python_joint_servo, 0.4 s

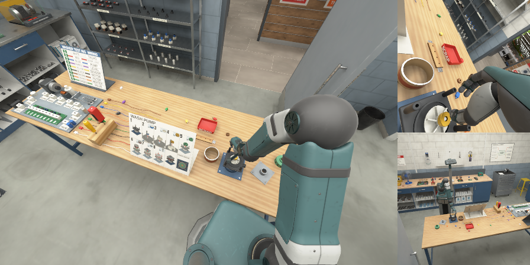R joints -35 37 131 -27 -12, 433 270 161, 10 -8 -99, 71 70 2, 39, tips 15 21 124, 23 74 125, 6 75 125. Torso joints 825. Base. Head 35 56. Camera -2 214 915, 46 32 -83, 57 -82 0
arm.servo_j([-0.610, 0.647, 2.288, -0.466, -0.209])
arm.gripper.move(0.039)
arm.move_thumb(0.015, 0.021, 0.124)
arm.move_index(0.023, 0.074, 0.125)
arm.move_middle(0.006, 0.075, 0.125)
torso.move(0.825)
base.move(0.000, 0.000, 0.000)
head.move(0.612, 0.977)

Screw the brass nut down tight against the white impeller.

arm.servo_j([-0.607, 0.632, 2.356, -0.528, -0.317])
arm.gripper.move(0.004)
arm.move_thumb(0.017, 0.049, 0.117)
arm.move_index(0.022, 0.058, 0.122)
arm.move_middle(0.006, 0.059, 0.121)
head.move(0.611, 0.976)
